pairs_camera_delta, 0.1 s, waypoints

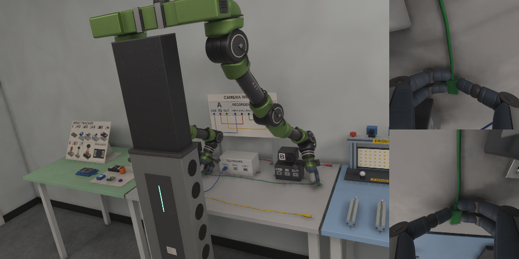R 595 277 1618, 31 94 17, 35 -28 89, 8, tips 0 -11 126, 12 13 128, -12 15 130. L 64 265 1916, -4 93 37, -59 28 -76, 8, tips 0 11 126, 12 -13 129, -12 -15 131. Base. Camera 1576, -15 -94 -29

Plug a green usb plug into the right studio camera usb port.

R: position x=-2 y=-4 z=-3 rotation rx=-0.2 ry=-0.6 rz=+0.3 grip=-8 thumb thumb_x=+0 thumb_y=+17 thumb_z=-13 index index_x=+0 index_y=-15 index_z=-8 middle middle_x=+0 middle_y=-19 middle_z=-11 | L: position x=-1 y=-6 z=-2 rotation rx=+0.1 ry=+0.1 rz=-0.1 grip=-8 thumb thumb_x=+0 thumb_y=-19 thumb_z=-15 index index_x=+0 index_y=+15 index_z=-8 middle middle_x=+0 middle_y=+20 middle_z=-11 | base forward=+0 left=+0 turn_left=+0.0
